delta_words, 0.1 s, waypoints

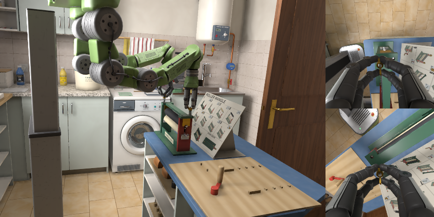R 152 275 1249, 1 100 -1, 26 1 97, 0, tips 18 -8 146, 18 6 146, -18 8 146, -18 -6 146. L 25 274 1523, -1 100 0, 97 1 23, 0, tips 18 5 145, 18 -9 146, -18 -4 146, -18 10 146. Base. Camera 524, 1 23 97, 100 -6 0

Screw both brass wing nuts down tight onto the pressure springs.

R left 1 cw 48 open 1t500517491i500478487m500477487r500521488 L up 1 tipnear 1 cw 49 open 1t500486493i500523488m500522487r500477489 B500500500
